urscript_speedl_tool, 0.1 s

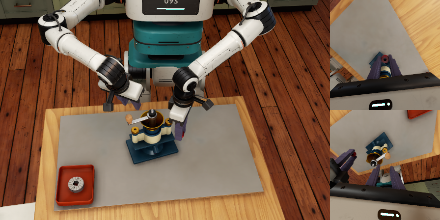R -81 970 879, 17 91 37, -91 0 41, 36. L 87 1074 838, 0 100 -1, -36 -1 -93, 26. Base. Camera 1254, 2 75 66, 100 -3 0

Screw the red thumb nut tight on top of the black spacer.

speedl(in_tool([0.085, 0.065, -0.047, 0.72, -0.74, 1.18]), a=5) # right
rq_move(183) # right
speedl(in_tool([-0.172, -0.031, -0.181, 0.02, -0.04, -0.21]), a=5) # left
rq_move(254) # left
set_base([0.000, 0.000, 0.00])
